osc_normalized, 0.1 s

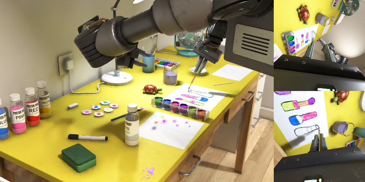R 573 -196 101, 32 14 -94, 85 38 35, 5. L 625 54 178, 5 -88 -47, 27 -44 86, 33. Camera -398 806 591, 75 -53 -40, -57 -82 1

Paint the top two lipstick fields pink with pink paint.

[0.000, 0.000, 0.000, 0.000, 0.000, 0.000, 0.99, 0.000, 0.000, 0.000, 0.000, 0.000, 0.000, 0.40]
